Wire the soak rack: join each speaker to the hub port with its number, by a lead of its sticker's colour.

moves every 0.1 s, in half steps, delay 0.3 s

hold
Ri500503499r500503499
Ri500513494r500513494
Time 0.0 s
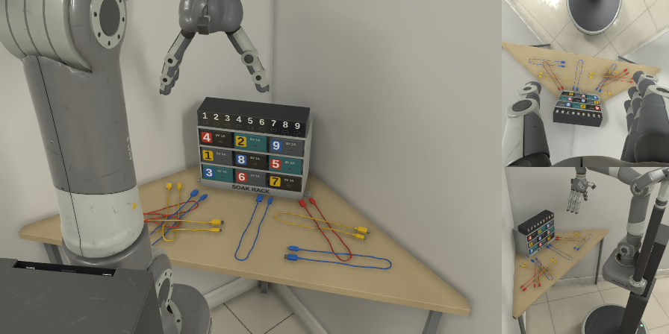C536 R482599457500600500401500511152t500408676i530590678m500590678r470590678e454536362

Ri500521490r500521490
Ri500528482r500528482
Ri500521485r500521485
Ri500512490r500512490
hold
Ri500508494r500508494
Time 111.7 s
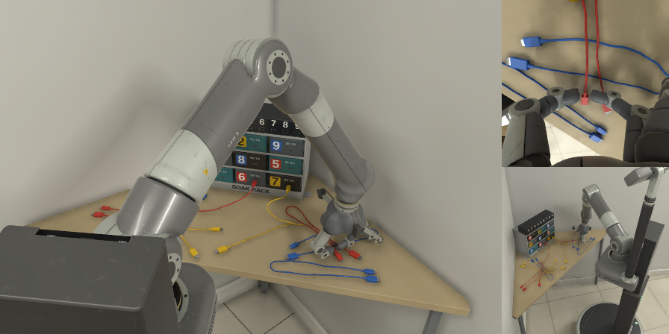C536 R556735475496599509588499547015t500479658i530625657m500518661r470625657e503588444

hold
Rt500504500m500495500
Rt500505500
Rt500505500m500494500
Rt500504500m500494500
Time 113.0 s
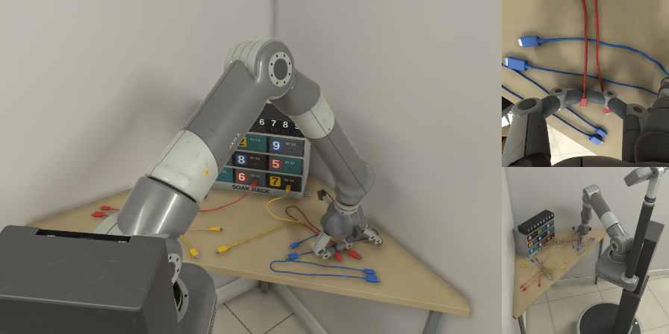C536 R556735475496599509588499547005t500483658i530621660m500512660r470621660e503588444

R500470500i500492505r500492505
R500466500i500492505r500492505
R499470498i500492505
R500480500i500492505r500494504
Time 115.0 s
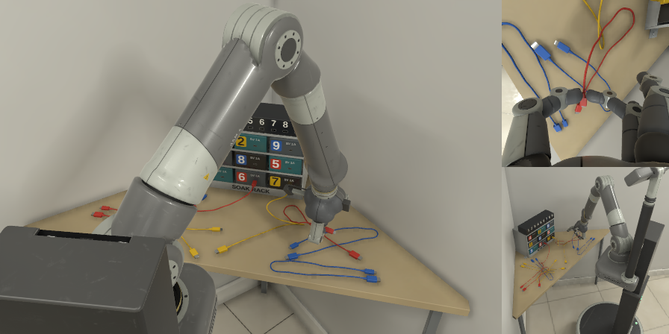C536 R545718482507595530526469591005t500483659i530595676m500511661r470595676e507567421

R462484539488424490500
R463484545485424485500
R464486551485426481500
R463486558486428478500
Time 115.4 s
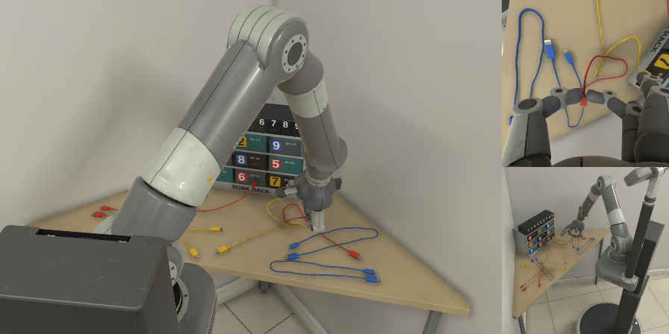C536 R536714490495597525467475591004t500483659i530595676m500511661r470595676e505568425

R466484564490432476500
R469484569493434474500
R477488571495444478500
R485492569499458485500
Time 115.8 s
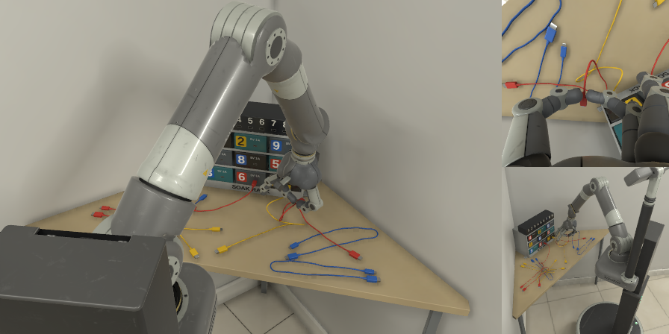C536 R528711501499599512420492560004t500483659i530595676m500511661r470595676e495570435

R495496559502474490500
R502496542502488495500
R503498523t500525481i500499501m500466473r500499500
hold
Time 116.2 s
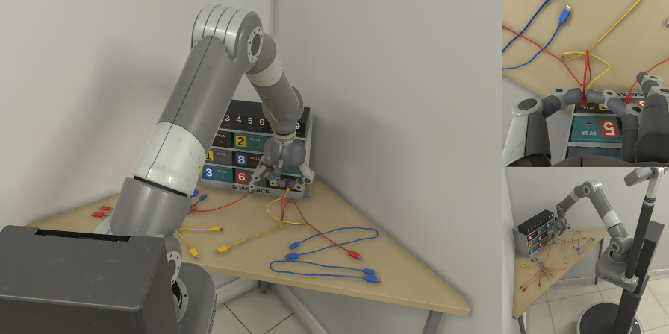C536 R523708516509599511403506525004t500483659i530595676m500511661r470595676e489574442

R500500500
R500500500
hold
hold
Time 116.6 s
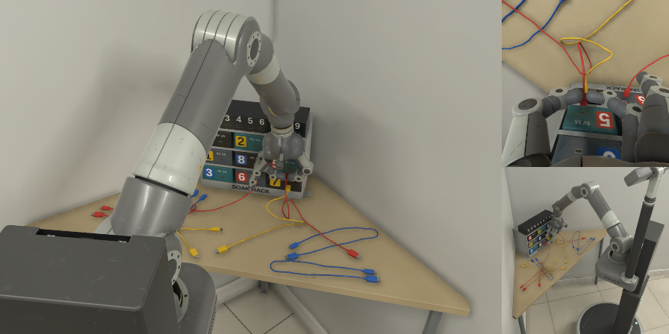C536 R524708521510599512403507522004t500484659i530595676m500511661r470594676e489576443

hold
hold
hold
hold
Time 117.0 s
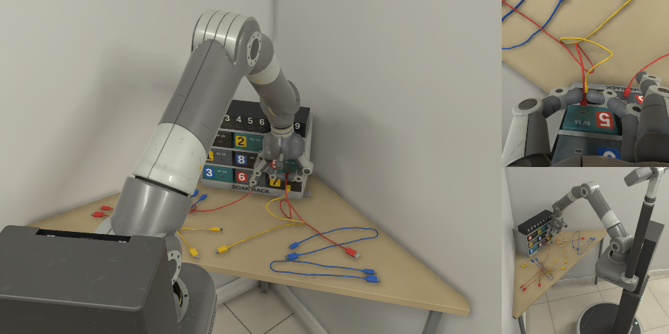C536 R524708521510599512403507522004t500484659i530594677m500511661r470594676e489576443

hold
hold
hold
R498500488500502500500
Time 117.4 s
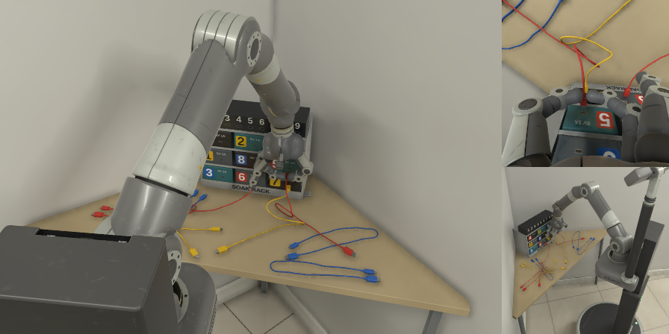C536 R524708521510599512403507522004t500484659i530594677m500511661r470594676e489576443

R498502474500506500500
R503502460499516503500
R508506448500526504500
R516512437498540505500
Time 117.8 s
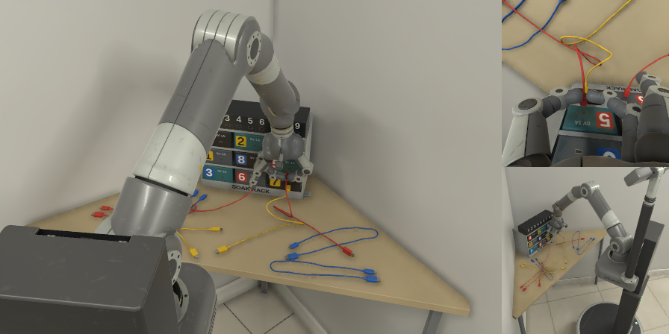C536 R524708520510599512403507523004t500484659i530594677m500511661r470594676e489575443

R522514431499550507500e495488491
R527516431499558507500e500490491
R529518435499564507500e505496493
R533518439500568509500e507500496
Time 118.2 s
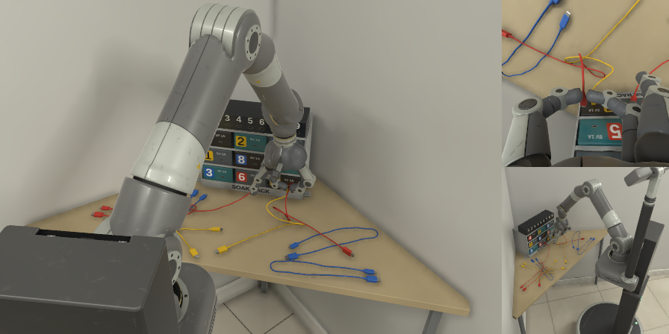C536 R526710507509599509411504546004t500484659i530594677m500511661r470594676e489571439

R533518446502568508500e508502498
R534518453501570506500
R535520459503572505500
R536520465505574504500
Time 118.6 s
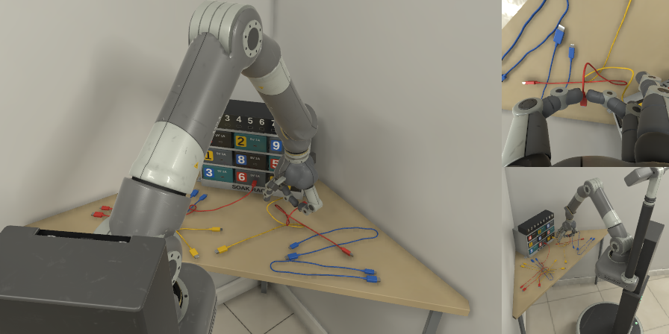C536 R533714493507600506444499583004t500484659i530594677m500511661r470594676e490570438

R535520468505574504500
R535520472506574503500
R535522477505576502500
R536524478505576502500
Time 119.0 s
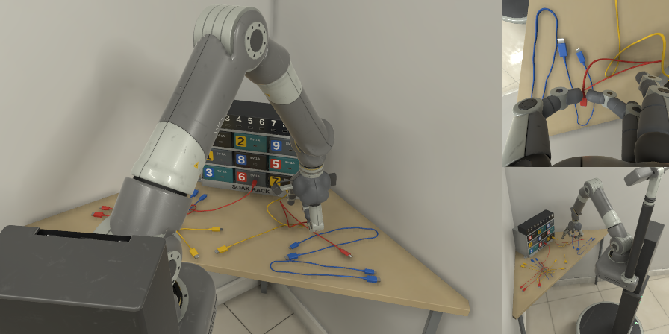C536 R541719484506600505497495600004t500484659i530594677m500511661r470594676e492573439

R534524479507574501500
R534528479508572498500
R534532482507566496500
R524540485505552497500t500525480m500466474
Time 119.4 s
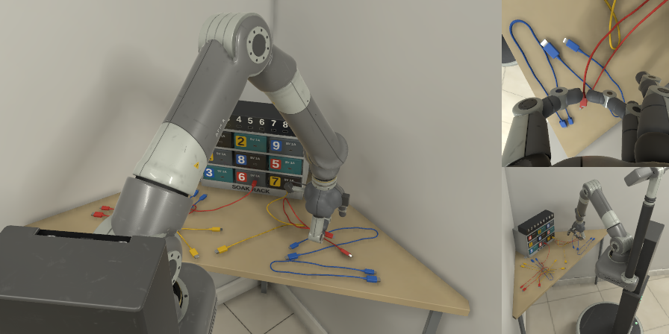C536 R549724479507600506553491584004t500484659i530594677m500511661r470594676e494577442

R518544491504536498500
R509538495502520499500
R504526498502508499500
R499514498
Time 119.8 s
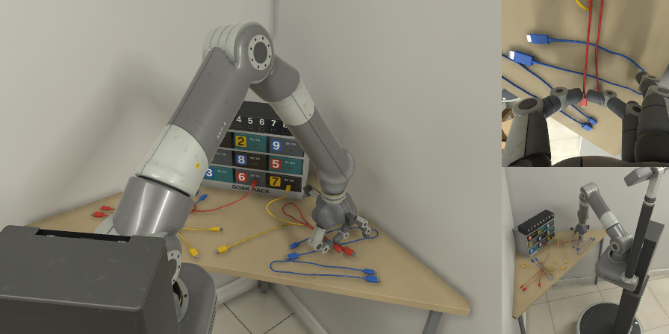C536 R555732475511599507584487552004t500484659i530594677m500512661r470594676e495584446

Rt500523481m500464471
R500500500500500500500t500521486m500465470
hold
hold
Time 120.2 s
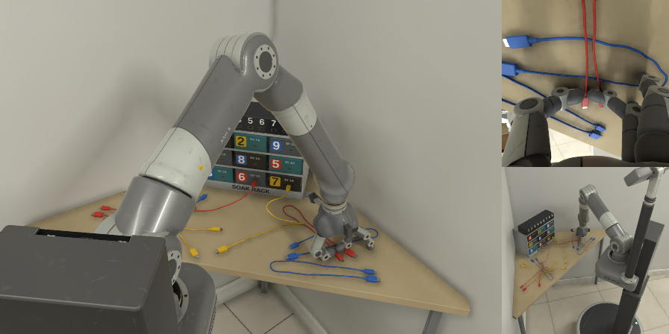C536 R556737475512599507588486546000t500489656i530595677m500509661r470594676e497587447

hold
Rt500514490i500505497m500474479r500508497
Rt500501497i500511494m500493492r500516491
Rt500492501i500521487m500508498r500522487
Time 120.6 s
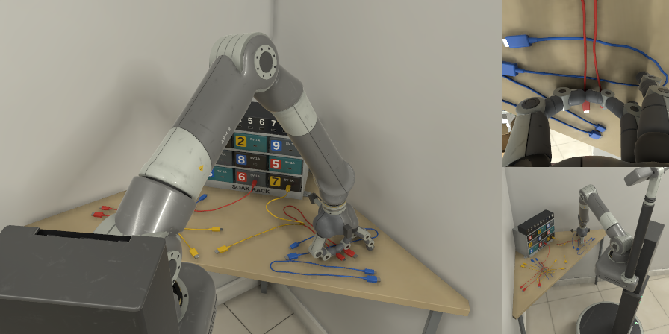C536 R556736475512599507588486546000t500489657i530595677m500509661r470594676e496587447

Rt500490502i500519488m500510499
Rt500491502i500516489m500512501r500513491
Rt500495501i500511492m500506501r500510493
Ri500508494r500508494
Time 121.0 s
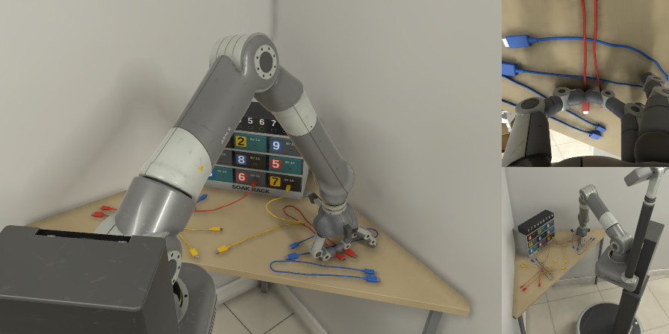C536 R556737475512599507588486546001t500486656i530608669m500510658r470611667e496587447

Ri500506496
Rm500499500
hold
R500498500
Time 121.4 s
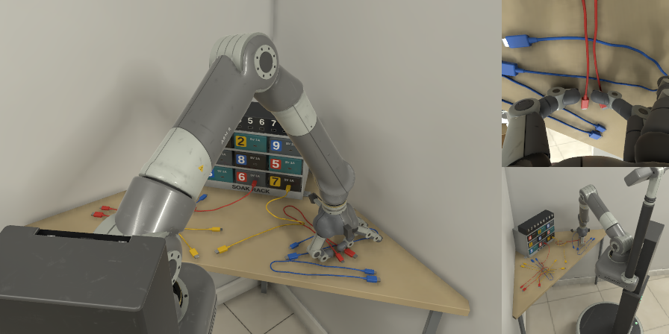C536 R556736475512599507588486546016t500480658i530622659m500519660r470623658e496587447

R500492500498500501500
R500480500497500504500
R498470501497500506500
R500458500494500510500
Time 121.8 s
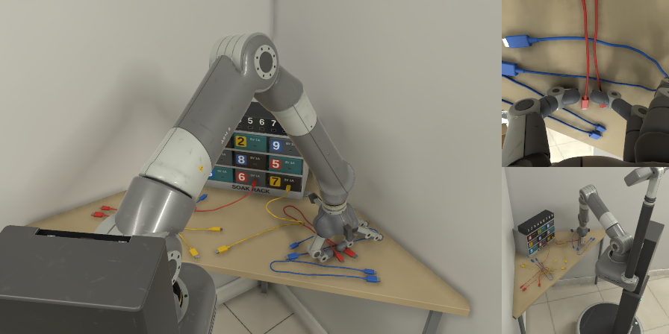C536 R556736475512599506588487546015t500479658i530624658m500518660r470625657e496587447

R500450500493500513500e486488499
R503454501495500512500e490490498
R500466500496500509500e496492497
R500482500
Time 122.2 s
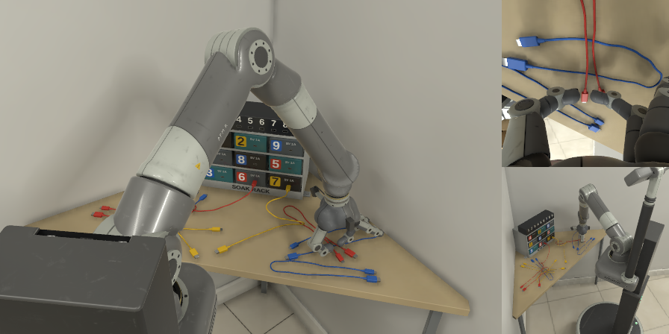C536 R556729475506600503588493547015t500479658i530623658m500518660r470625657e493583447

hold
hold
R504522498504500503500
R505542497506502503500
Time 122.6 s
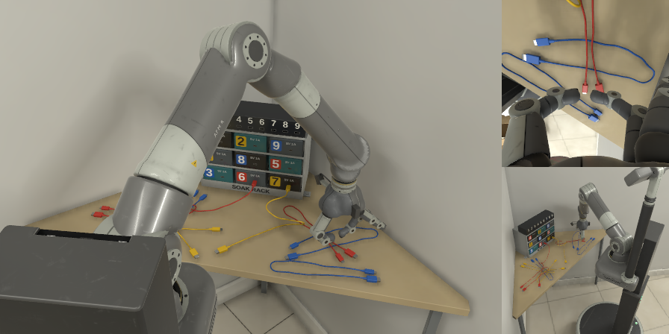C536 R555722475501600501588499547015t500479658i530623658m500518660r470625657e493582446

R505550497506502503500
R502546499506502503500
R499536498
R499526498
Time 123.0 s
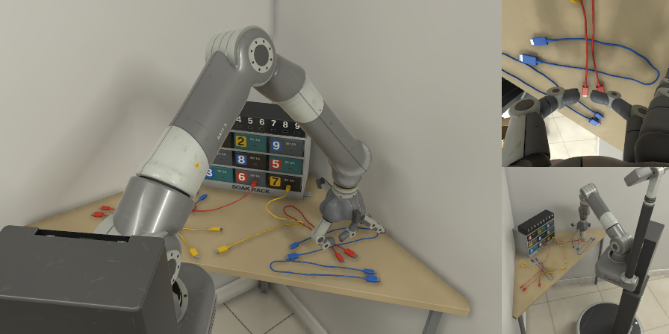C536 R556728475499600503589499546015t500479658i530623658m500518660r470625657e498586446

R499516498
R500510500
hold
hold
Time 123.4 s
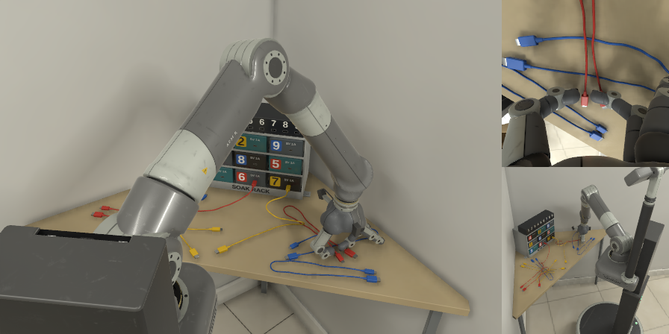C536 R556735475498600505589499545015t500479658i530623658m500518660r470625657e501589446

Rm500501501
hold
Rt500504500m500497501
Rt500505500m500496501
Rt500505500
Rt500504500m500495500
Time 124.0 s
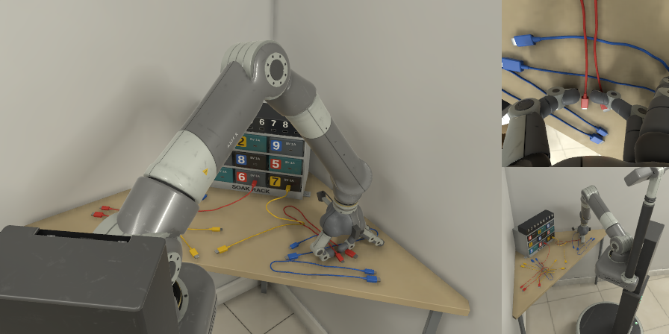C536 R556736475498600506589499545014t500480658i530623658m500517660r470625657e502590446

Rt500504500m500495500
Rt500504500m500495500
Rt500504500m500495500
Rt500501499i500501499m500497499r500499501
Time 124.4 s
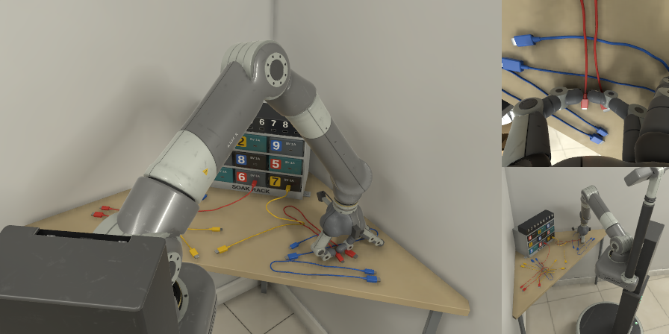C536 R556736475498600506589499545004t500485658i530623658m500512660r470625657e502590446

Rt500503498i500497502m500495497r500496504
Rt500503498i500492506m500494497r500491508
Ri500490508r500491508
R500496500i500493505r500492506
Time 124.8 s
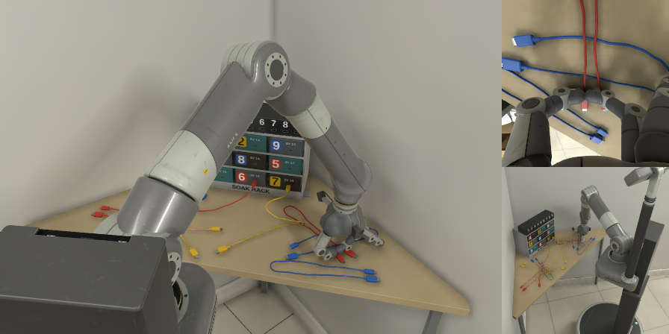C536 R556736475498600506589499545000t500487658i530622659m500509660r470624658e502590446

R500488500t500503498i500496502r500491506
R500478500t500502499i500499500m500496498r500494504
R500472500i500504497r500500499
R500468500i500507495m500497498r500506496
